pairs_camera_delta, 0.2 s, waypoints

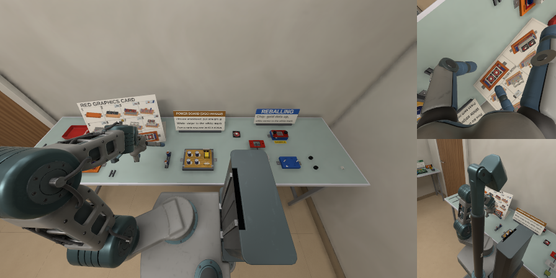R -366 42 720, -32 20 93, -12 -98 17, 62, tips 0 -41 157, 124 0 138, 0 40 158, -124 0 138. Base. Head -90 52. Camera 746, 0 -62 -79

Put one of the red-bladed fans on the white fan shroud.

position x=+56 y=-14 z=+4 rotation rx=+3.5 ry=+2.7 rz=-7.9 grip=+1 thumb thumb_x=+0 thumb_y=+0 thumb_z=+0 index index_x=+1 index_y=+0 index_z=+0 middle middle_x=+0 middle_y=+0 middle_z=+0 ring ring_x=+0 ring_y=+0 ring_z=+0 | base forward=+0 left=+0 turn_left=+0.0
